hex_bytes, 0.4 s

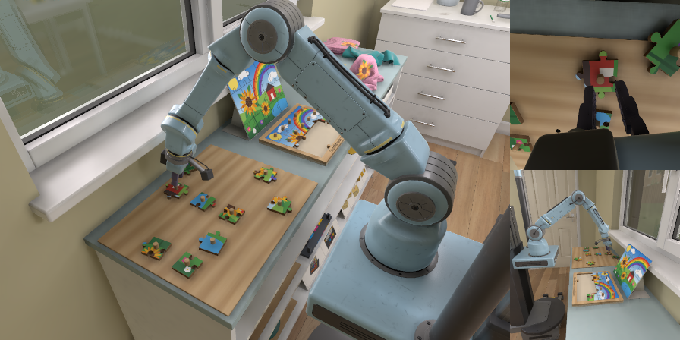R -218 648 746, -23 97 7, 26 -1 96, 25. Base. Camera 1504, 0 63 77, 100 0 0

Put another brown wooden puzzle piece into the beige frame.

8007FB829800800800A81800800800
